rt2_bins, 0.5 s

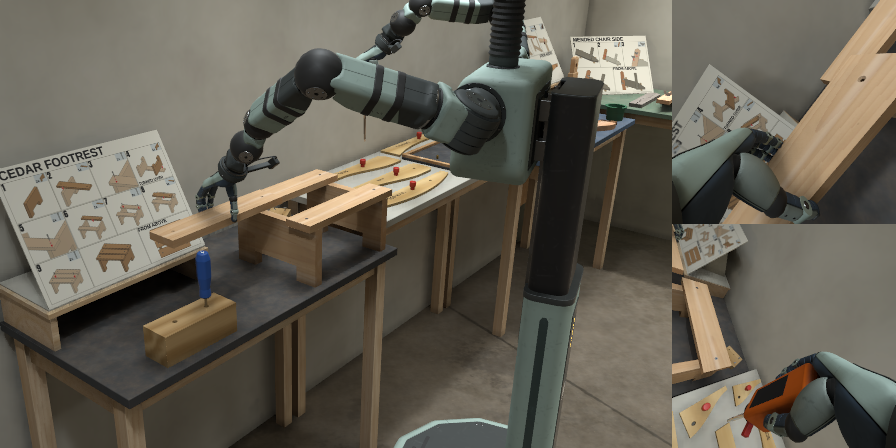R 497 -337 402, 1 0 -100, 99 17 1, 35, tips 6 15 103, 18 62 105, 3 64 105, -11 67 102. L 609 242 210, 0 3 -100, -97 26 1, 70, tips 13 1 104, 18 -81 105, 3 -82 105, -10 -82 102. Base. Camera -245 1576 832, 36 -85 -38, -92 -40 2

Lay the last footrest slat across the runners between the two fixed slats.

0 128 127 128 128 128 128 189 128 128 128 128 128 128 128 128 128 128 128 128 100 39 128 128 128 128 79 128 128 128 128 128 128 128 128 128 128 128 128 128 128 128
